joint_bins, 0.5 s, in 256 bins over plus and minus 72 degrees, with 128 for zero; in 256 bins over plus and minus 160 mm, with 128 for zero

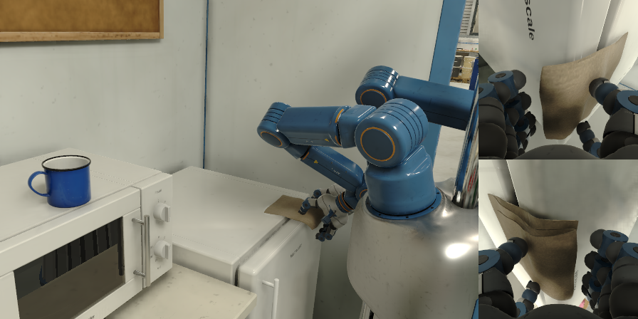R joints -53 92 -41 115 -29 -63 -140, 437 86 846, 43 57 -70, -57 -43 -70, 65, tips 0 -45 116, 15 43 117, -15 43 118. L joints 27 86 28 130 34 -103 166, 378 144 846, 57 43 -70, 43 57 70, 66, tips 0 45 116, 15 -43 117, -15 -44 117. Torso joints 286. Camera -715 722 1426, 91 -27 -31, -27 -96 5

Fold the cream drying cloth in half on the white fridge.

128 128 128 120 126 135 132 148 128 128 128 128 128 128 128 128 128 131 123 127 126 126 135 124 148 128 128 128 128 128 128 128 128 128 128
